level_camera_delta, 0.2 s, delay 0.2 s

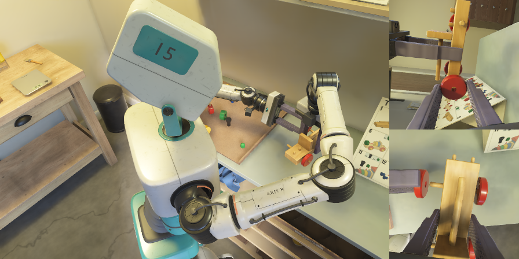R 303 784 666, 0 100 0, 56 0 -83, 52. L 310 787 756, 69 5 -72, -22 97 -15, 46. Base. Camera 987, -8 70 71, 99 12 0

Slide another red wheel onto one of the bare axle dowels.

R500499500500500500490 L506500492500499499490
